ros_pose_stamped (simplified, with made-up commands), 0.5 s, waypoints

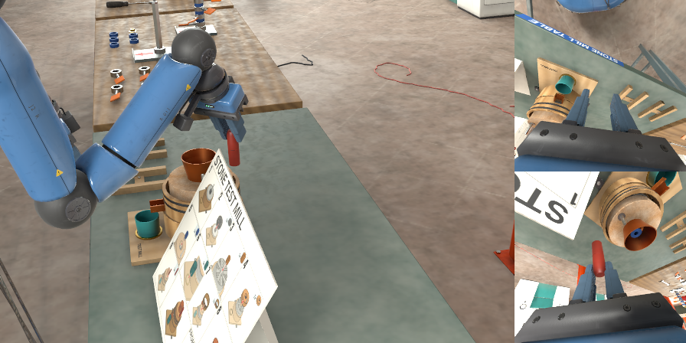R 519 -200 263, 45 16 -88, -35 94 -1, 21. L 330 94 154, 36 -10 -93, 26 97 0, 40. Base. Camera -213 -1120 805, 57 67 -47, 74 -67 -4
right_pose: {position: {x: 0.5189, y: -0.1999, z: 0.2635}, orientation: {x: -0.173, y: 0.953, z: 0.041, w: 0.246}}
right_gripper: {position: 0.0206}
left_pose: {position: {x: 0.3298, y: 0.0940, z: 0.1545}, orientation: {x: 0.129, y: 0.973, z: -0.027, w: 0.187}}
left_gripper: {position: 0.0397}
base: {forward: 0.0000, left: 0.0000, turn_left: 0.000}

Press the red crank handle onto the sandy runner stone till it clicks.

right_pose: {position: {x: 0.4782, y: -0.1456, z: 0.2472}, orientation: {x: -0.217, y: 0.944, z: 0.054, w: 0.241}}
right_gripper: {position: 0.0003}
left_pose: {position: {x: 0.3298, y: 0.0941, z: 0.1545}, orientation: {x: 0.130, y: 0.973, z: -0.027, w: 0.188}}
base: {forward: 0.0000, left: 0.0002, turn_left: 0.000}
